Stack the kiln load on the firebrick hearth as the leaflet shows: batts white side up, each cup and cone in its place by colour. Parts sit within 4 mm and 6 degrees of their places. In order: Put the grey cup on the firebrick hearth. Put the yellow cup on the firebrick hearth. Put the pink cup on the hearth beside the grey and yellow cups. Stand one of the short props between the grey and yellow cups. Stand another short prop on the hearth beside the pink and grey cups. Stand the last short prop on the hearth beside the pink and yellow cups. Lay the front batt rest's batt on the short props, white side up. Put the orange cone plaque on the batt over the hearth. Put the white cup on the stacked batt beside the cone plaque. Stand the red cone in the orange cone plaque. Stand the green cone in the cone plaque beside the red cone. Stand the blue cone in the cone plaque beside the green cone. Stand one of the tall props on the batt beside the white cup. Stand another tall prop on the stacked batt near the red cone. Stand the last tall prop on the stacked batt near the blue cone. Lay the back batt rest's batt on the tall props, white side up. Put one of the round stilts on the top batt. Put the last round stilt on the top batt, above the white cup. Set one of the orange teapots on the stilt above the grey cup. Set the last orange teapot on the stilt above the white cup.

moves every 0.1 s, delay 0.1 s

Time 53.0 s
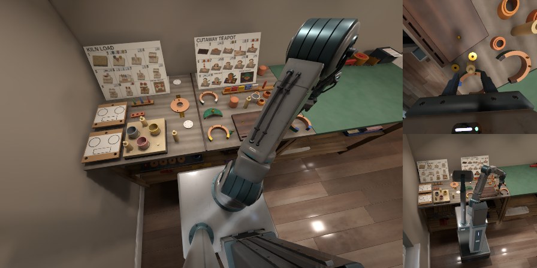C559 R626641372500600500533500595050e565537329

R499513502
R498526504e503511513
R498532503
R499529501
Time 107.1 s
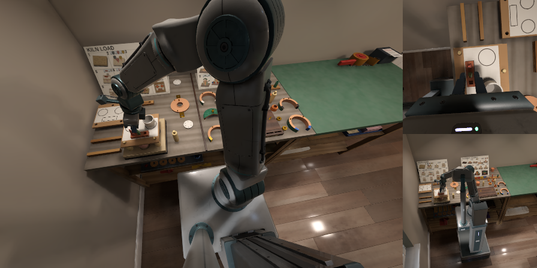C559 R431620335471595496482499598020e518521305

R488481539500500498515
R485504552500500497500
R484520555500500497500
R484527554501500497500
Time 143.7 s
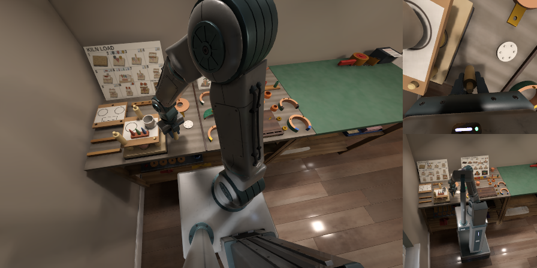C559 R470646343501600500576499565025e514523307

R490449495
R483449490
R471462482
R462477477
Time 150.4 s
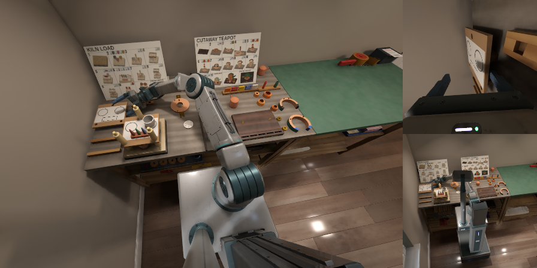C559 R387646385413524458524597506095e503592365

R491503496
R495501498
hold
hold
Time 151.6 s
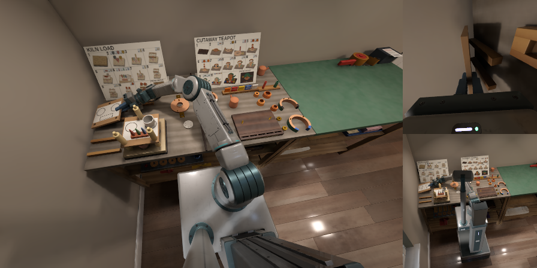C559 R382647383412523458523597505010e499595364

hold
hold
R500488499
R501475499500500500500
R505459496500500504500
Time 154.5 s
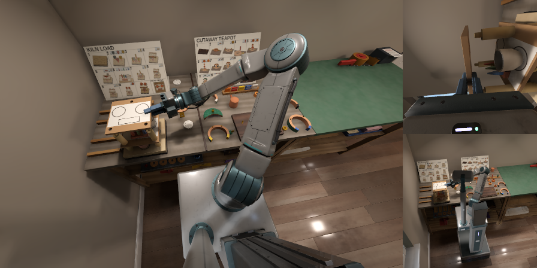C559 R445609344410503457502600501010e564553348

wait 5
R501498499
hold
hold
R500498500
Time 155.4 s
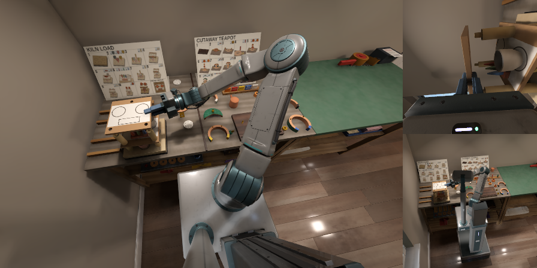C559 R445609344410502457501600501010e564554348

hold
R500499500
R500502499499500503500
R501504499
R501504500
R501504500500500502500
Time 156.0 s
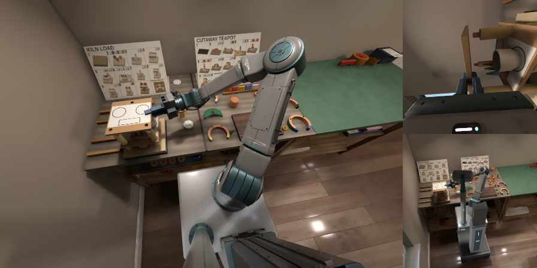C559 R445610344410500457500600501010e564556349

R500504499
R500504500
R500504500
R500505500
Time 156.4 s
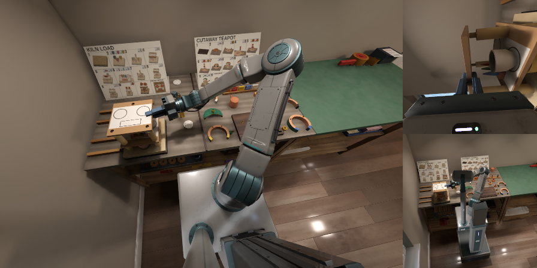C559 R445613344410500457500600501010e564558351

R501505499
R501504499
R500504500
R500504500
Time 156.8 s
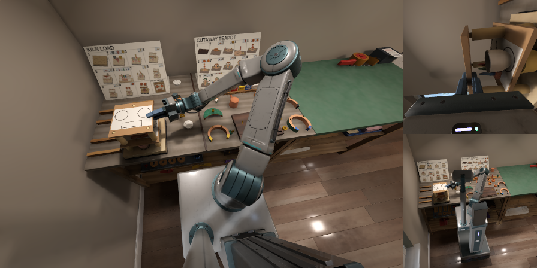C559 R445615344410500457500600501010e564560352

R500504500
R500503499
R500501500
hold
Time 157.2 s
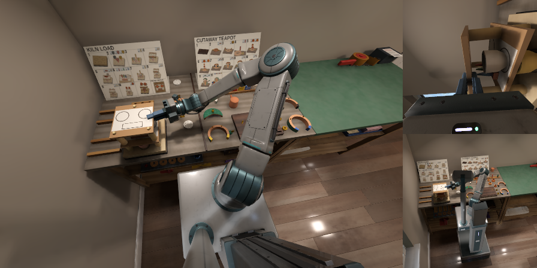C559 R445617344410499457499600501010e564562354

R500499500
hold
hold
hold
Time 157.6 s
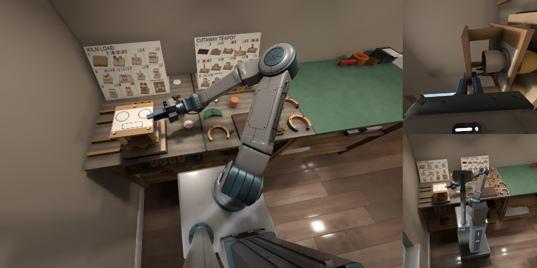C559 R445617344410500457499600501010e564562354

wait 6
R500500500500500500510
R500500500500500500509
hold
hold
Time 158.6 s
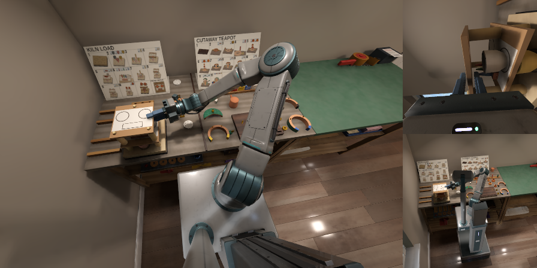C559 R445617344410500457500600501019e564561353

hold
hold
R508500503
R516500507
R524500511
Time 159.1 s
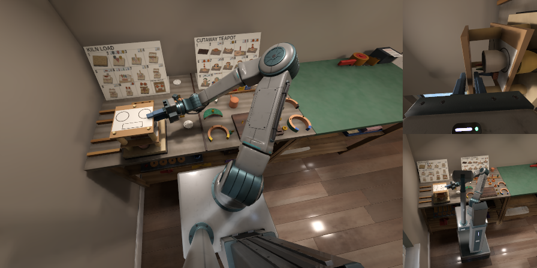C559 R446617344410500457499600501019e565561353

R527501513501500498500
R527509514505500489500
R525518515510500479506
R522523514513500473500
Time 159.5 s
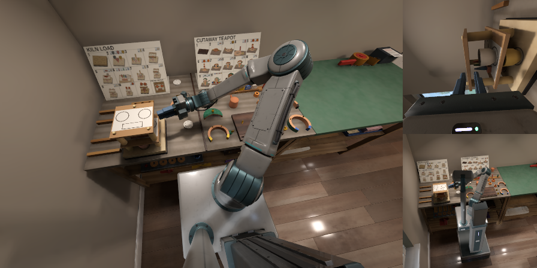C559 R457619350410507457506600504019e568556347

R519525513513500472517
R517526512513500472500
R517526511513500472514
R517525511513500472500
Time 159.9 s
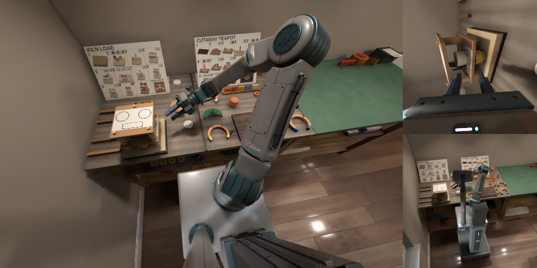C559 R465629355421548463544587521040e557539335

R518523511513500472514
R518523511512500471500
R519523511512500471512
R520523511513500472500
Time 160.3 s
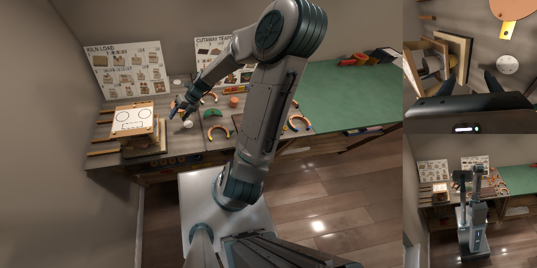C559 R473639360448582475574558535068e542529326

R521524512513500472500
R520525511512500473500
R518524511511500476500
R513518507508500483500
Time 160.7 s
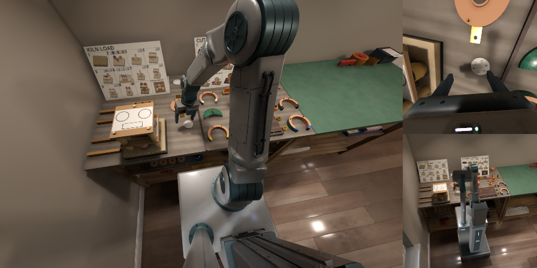C559 R482649366484598492589518541080e526527322

R507511503505500490500
R503506501502500495500
R501503500
R501502499
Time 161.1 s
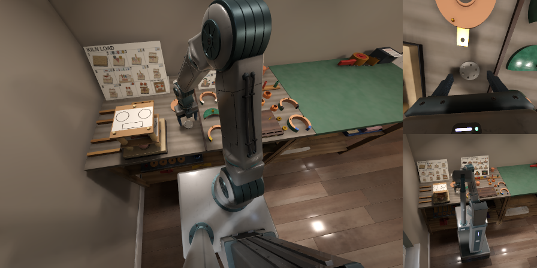C559 R486654368501600501591499542080e518529322

R501501499
hold
hold
R499510500
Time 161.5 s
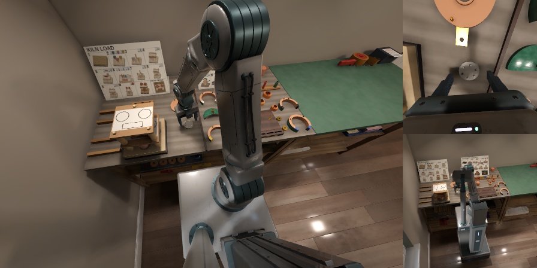C559 R486654368501600501591499542080e518529322

R499519499499500500500
R499518499
R500511500
hold
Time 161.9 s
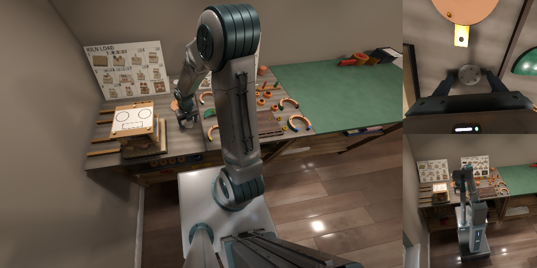C559 R485660368501600500591499542080e516531326

hold
R500500500
R500500499500500500469
hold
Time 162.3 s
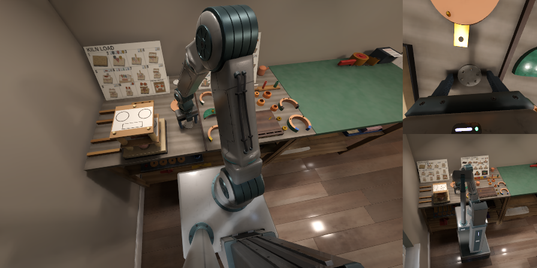C559 R485661368501600500591499542078e515532327

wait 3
R500500500500500500493
hold
hold
R500488501
R500474501
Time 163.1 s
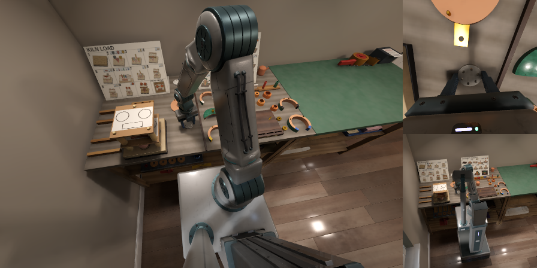C559 R485661368501600499591499542054e515532327

R499459500
R497449499500499501500
R492441498
R487439496
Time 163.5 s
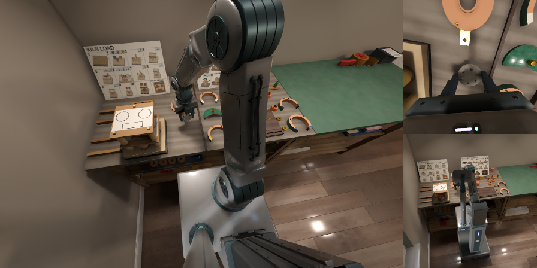C559 R485646368501600500591500542054e520526317

R478441494
R469445491
R459452487500499499500
R452460485
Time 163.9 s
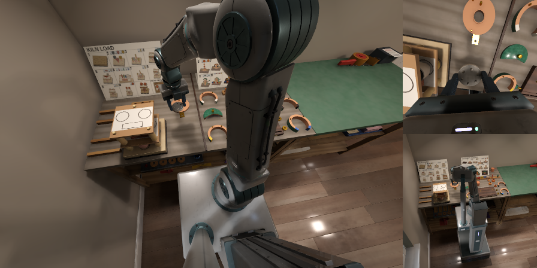C559 R474618364500600500590500543054e523520304

R445470483499499500500
R442479482
R439486481
R438490480500499500500
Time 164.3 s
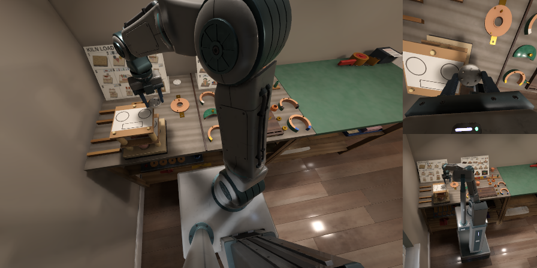C559 R451606357501600500590499544054e517521305

R438496480
R441501481
R451510484e470517514
R464517488
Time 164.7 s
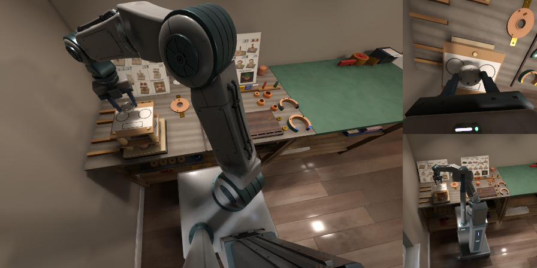C559 R426605349502600500590499544054e503527311

R481516495
R493510498
R500505500
hold
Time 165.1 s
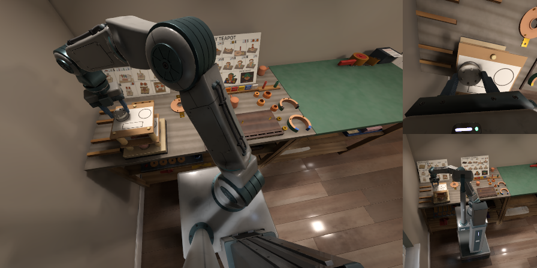C559 R418610347501600500590499544054e496532314

R500501500
hold
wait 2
R500505500
R500510500
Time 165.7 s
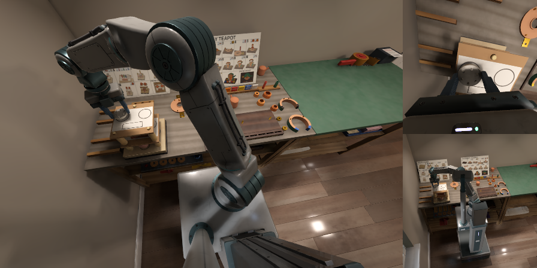C559 R418611347501600500590499544054e496532314

R500510500
R500506500
R500503500
R500502500500500500511
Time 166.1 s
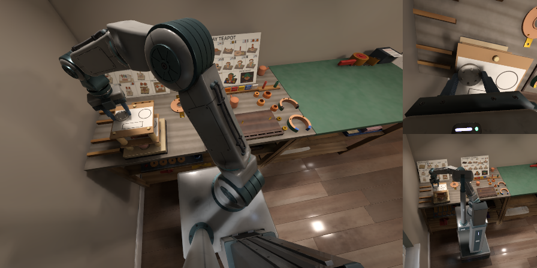C559 R418614347501600500590499544054e495533315

hold
hold
hold
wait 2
R500488500
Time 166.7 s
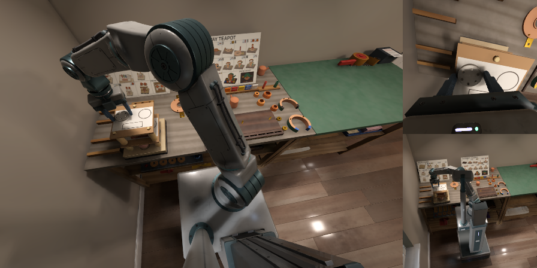C559 R418615347501600500590499544065e495533315

R501475502
R505465511502499501500
R510465524503498501506
R518482541504498502500
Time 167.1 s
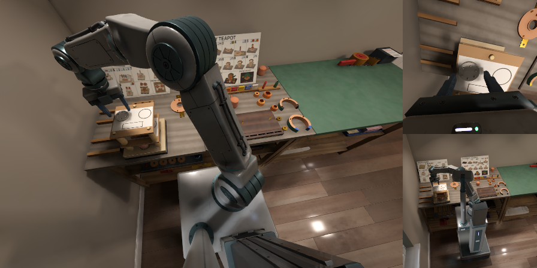C559 R419606348501600501589499545065e497531314

R524503554505498503509
R528515560506497503500
R527518560507496504500
R526519559508496504500
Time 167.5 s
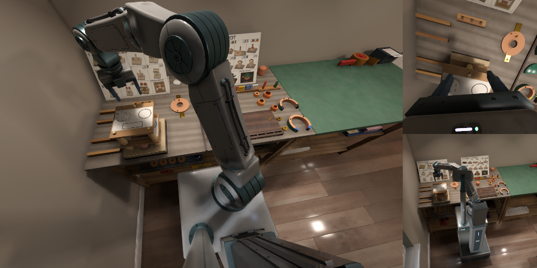C559 R428604369497600508588499548080e502531318

R527518560508497504500
R527518559508497505500
R527518559508496505500
R527518559508496505500
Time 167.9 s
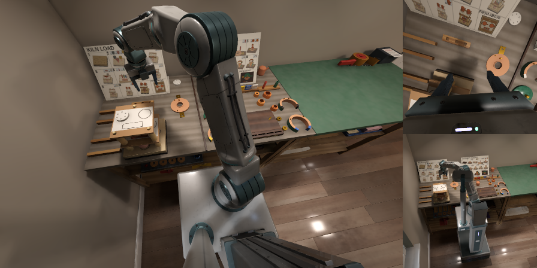C559 R439612394490598518585499553080e507534326

R526518559508496505500
R526517559508496506500
R526517559508496506500
R526517559508496506500
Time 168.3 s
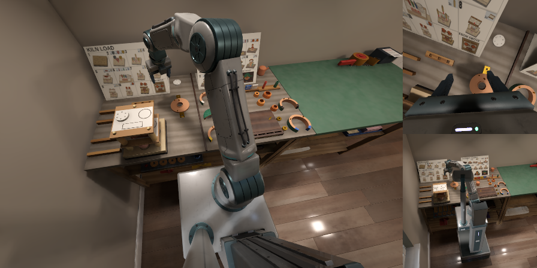C559 R450620419482594528581499558080e513540337

R526518559508496505500
R526518559507497505500
R524521556507497505500
R517533547506497505500
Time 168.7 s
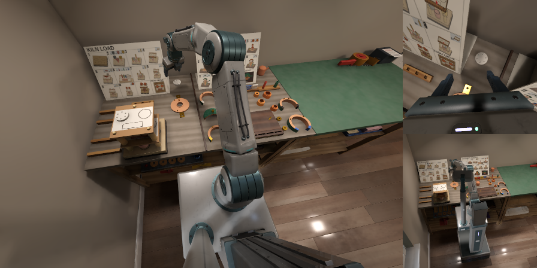C559 R461627444473589536578499563080e520552351

R508545535505498505500
R498548518504498504500
R492542505504498503500
R492527498
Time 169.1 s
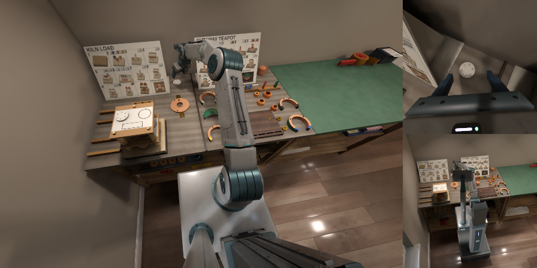C559 R466641459467585540576499565080e523568361

R495516498
R498506499
R499503499
hold
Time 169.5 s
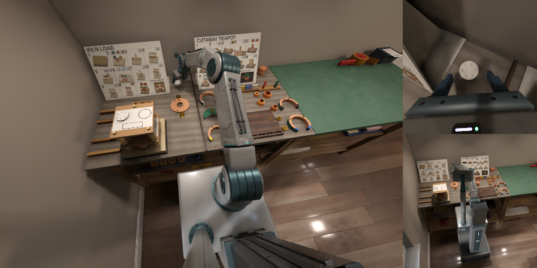C559 R463652459464584542575499566080e523571363

hold
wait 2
R492504507
R486508513500500501500
R487514511
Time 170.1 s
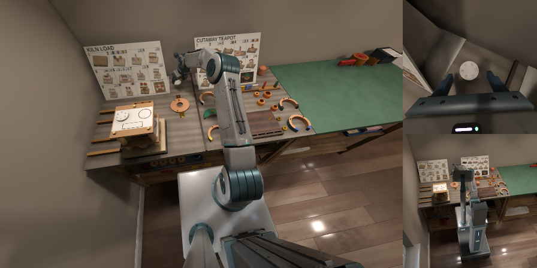C559 R462652460464583542575499566080e522573364

R494515506
R498512502
R500508501
hold
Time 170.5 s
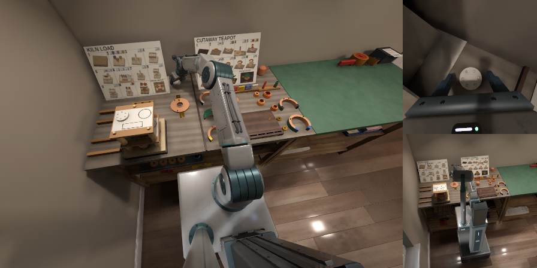C559 R458658463464583542575499566080e518581366

R501501500
R500500500
R500500500500500500469
hold
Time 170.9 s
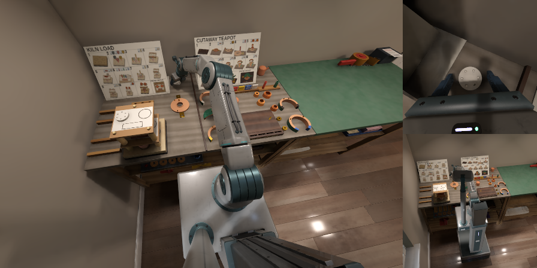C559 R458659464464583542575499566080e519581366

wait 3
R500499500500500500493
hold
hold
R500500500500500500504
hold
hold
R500501500
hold
hold
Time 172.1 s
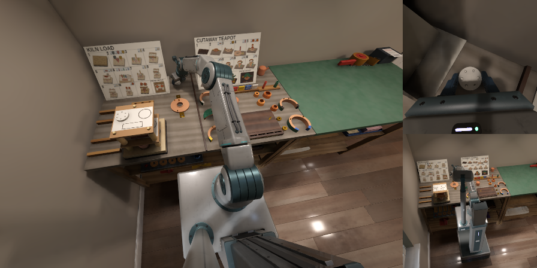C559 R458659464464583542575499566054e518581366

R500489499
R500475499e506487495
R504458495
R507450488
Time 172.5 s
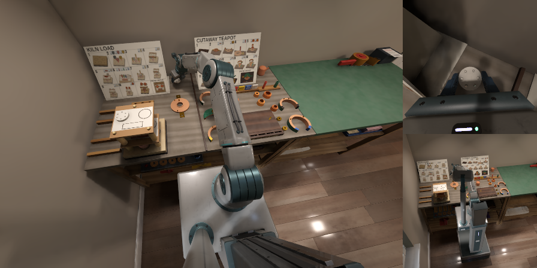C559 R459653463464583542575499566054e519578366

R507443479
R505443469500500500500
R501448459
R497455452
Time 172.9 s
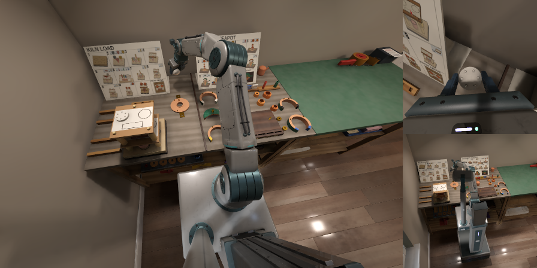C559 R461630453464583543575499566054e524560357

R493465445
R490472440
R487479437
R485485436499501500500
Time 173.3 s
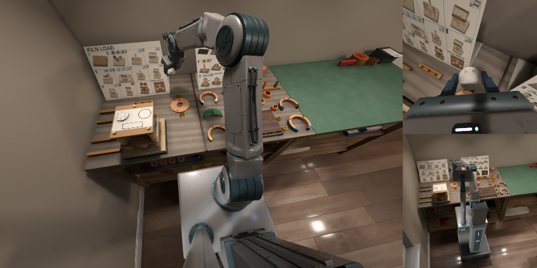C559 R458615429464583543575499566054e526539339

R485489436
R484489435
R485489435
R485490436
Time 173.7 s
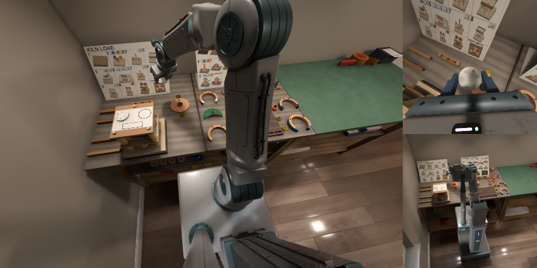C559 R452611402464583543576499565054e524526319

R485490436
R484491435
R484494435
R485497437
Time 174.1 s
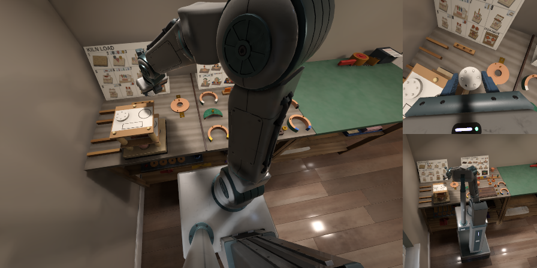C559 R446607374464583543576499565054e523519299

R487503445
R490508456
R494510474
R497509489
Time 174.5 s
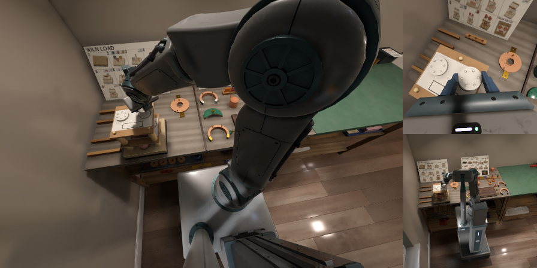C559 R441609353464583543576499565054e525517287

R499506498
R500503500
R501501499
R501500499500501500500
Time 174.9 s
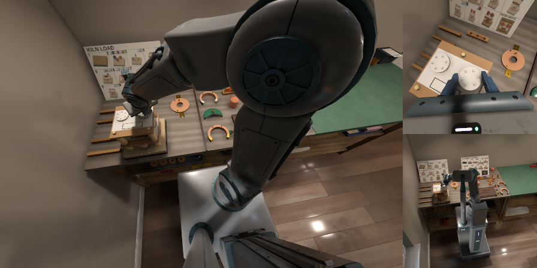C559 R440611352464583543576499565054e524517287

R500500500
hold
hold
hold
R499504501
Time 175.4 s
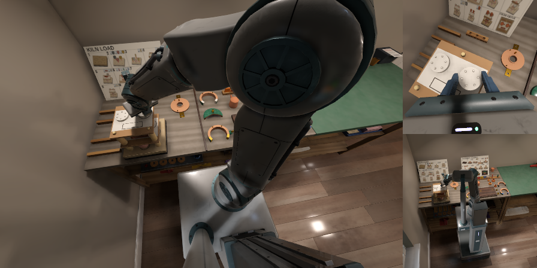C559 R441611352464583543577499564054e524517287

R499508501
R500508501
R500504501
R500502501
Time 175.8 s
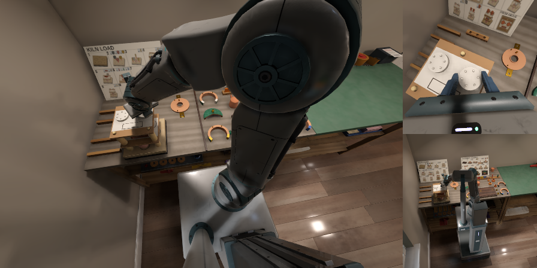C559 R440613352464583543577499564054e523517288

R500501500500500500511
hold
hold
hold
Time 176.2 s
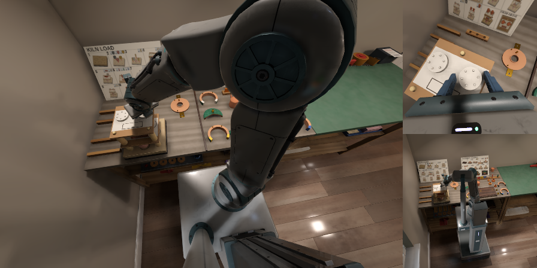C559 R440614352464583543576499564065e523517289

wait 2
R500489501
R502476502
R510466505499500499500
R521466509498500497505
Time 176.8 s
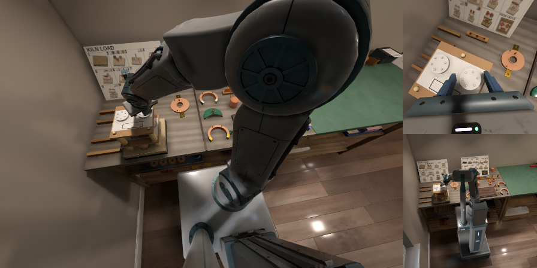C559 R441609353464583543577499564065e525517287

R536482517496500496500
R548503524495500496508
R555516528495500496500
R556520527495500495500
